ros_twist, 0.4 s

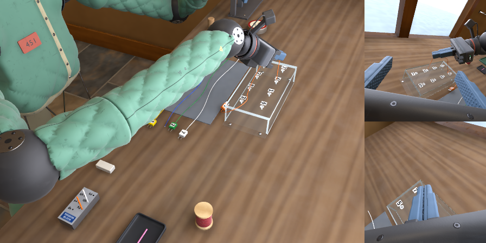R 843 132 147, 50 68 -53, 80 -59 -1, 0. L 745 304 219, 69 -69 -22, -68 -72 12, 110. Camera 972 -716 709, -33 65 -69, 91 40 -5

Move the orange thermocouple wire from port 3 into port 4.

right_twist: {linear: {x: 0.000, y: -0.001, z: -0.029}, angular: {x: 0.00, y: 0.00, z: 0.00}}
right_gripper: {position: 0.000}
left_twist: {linear: {x: 0.001, y: 0.000, z: -0.001}, angular: {x: 0.00, y: 0.00, z: 0.00}}
left_gripper: {position: 0.110}
